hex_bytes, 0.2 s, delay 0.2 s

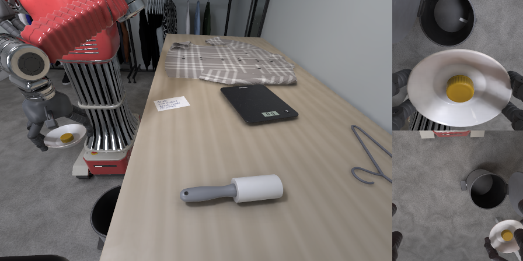R -508 192 531, 0 100 0, 100 0 5, 126, tips 18 -74 147, 18 74 147, -18 74 147, -18 -74 147. L -357 367 391, -9 98 15, -84 0 -55, 97, tips 19 58 147, 18 -55 147, -18 -54 147, -18 57 146. Camera 1159, 3 64 76, 100 -5 0

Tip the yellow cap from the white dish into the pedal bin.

8008008008008008000008008008008008008008008008008008008008AD7B1A527F68DF7B55A0800800800800800800800800800800800800
